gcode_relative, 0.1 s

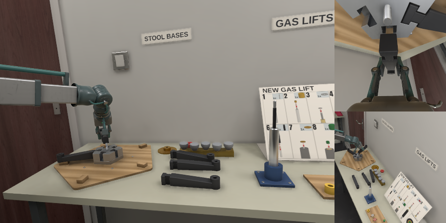R 459 -570 95, 56 3 -83, -6 100 0, 27. Base. Camera -498 -563 343, 93 -32 -17, -33 -94 -7

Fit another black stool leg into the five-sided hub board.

G91 G1 X0.0 Y0.0 Z0.0 A0.0 B0.0 C0.0 S0.0
